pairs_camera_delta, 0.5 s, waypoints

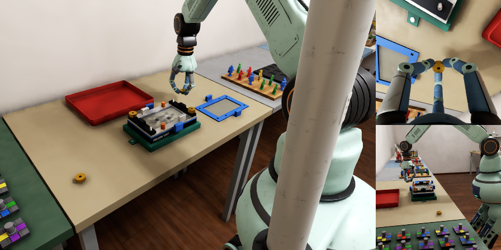R -19 -140 1009, -6 83 55, -64 -46 62, 20, tips 0 -17 146, 16 9 146, -16 9 146. Base. Camera 509, 8 -83 -55

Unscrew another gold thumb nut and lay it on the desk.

position x=-2 y=+39 z=+32 rotation rx=-1.7 ry=+29.7 rz=+19.3 grip=-15 thumb thumb_x=+0 thumb_y=+9 thumb_z=-4 index index_x=-13 index_y=-7 index_z=-6 middle middle_x=+13 middle_y=-8 middle_z=-7
